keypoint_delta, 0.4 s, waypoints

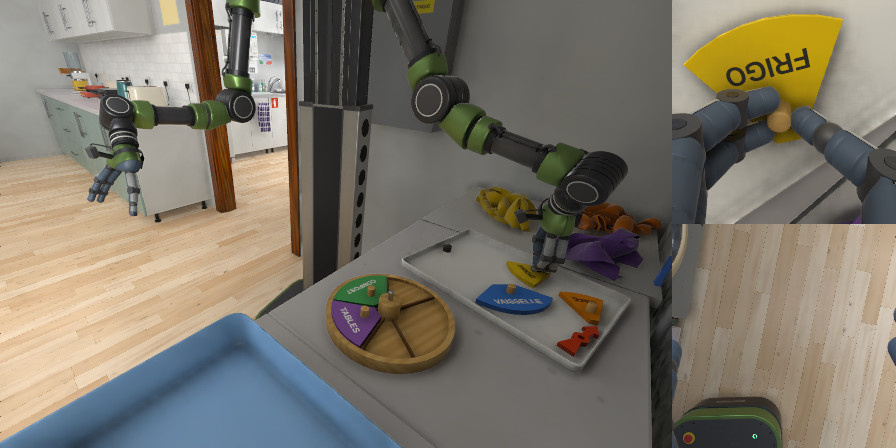R -560 322 743, -23 89 -39, -90 -5 44, 126, tips 0 -75 146, 12 74 147, -12 74 147. L 479 382 602, 0 100 0, 22 0 98, 7, tips 0 13 145, 12 -11 146, -12 -13 146. Base. Camera 417, 1 44 90, 100 -3 0

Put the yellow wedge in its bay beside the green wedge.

R500500500500500500500500500 L500492500498501493501501507t500494498i500505498m500504499 B500500500
